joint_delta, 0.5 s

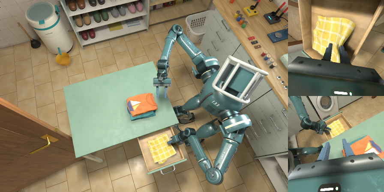R joints 126 65 -111 124 -54 46 -24, 401 -114 1051, 22 72 -66, 96 -28 2, 40. L joints 79 46 -112 133 -152 79 13, 398 157 775, 56 2 -83, -82 -3 -56, 24. Torso joints 316. Base. Camera 658 326 2184, -12 -38 -92, -96 29 0

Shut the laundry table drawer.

R498501498502497497500500 L557552537569584512475503 T502 B500500500
